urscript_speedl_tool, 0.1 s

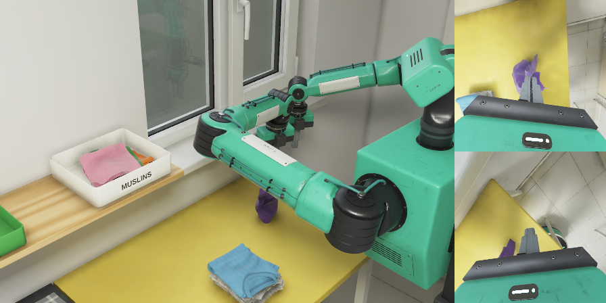R 235 951 1739, -1 100 0, 98 1 21, 0. L 142 907 1557, -6 99 9, 92 2 40, 2. Base. Camera 1907, 0 49 87, 100 0 0

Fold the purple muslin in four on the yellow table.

speedl(in_tool([0.000, 0.000, 0.000, 0.00, 0.00, 0.00]), a=5) # right
rq_move(254) # right
speedl(in_tool([-0.087, 0.002, 0.092, -0.01, 0.10, 0.01]), a=5) # left
rq_move(255) # left
set_base([0.000, 0.000, 0.00])
